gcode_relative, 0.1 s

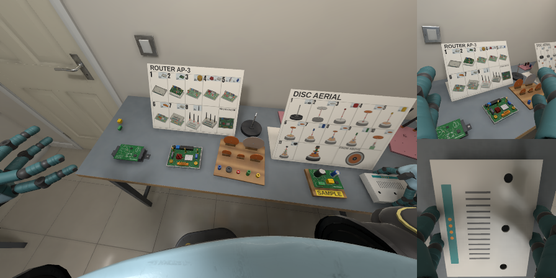R 203 -725 885, -3 -10 -99, -98 21 0, 103, tips 19 -59 132, 19 60 132, -19 60 132, -19 -60 132. L 339 300 1181, 71 -70 -7, -70 -71 7, 112, tips 19 66 131, 19 -66 131, -19 -66 131, -19 66 131. Base. Camera 123 -12 1457, 58 -8 -81, -14 -99 0

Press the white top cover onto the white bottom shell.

T1 G91 G1 X0.0 Y0.0 Z0.0 A0.0 B0.0 C0.0 S88.5
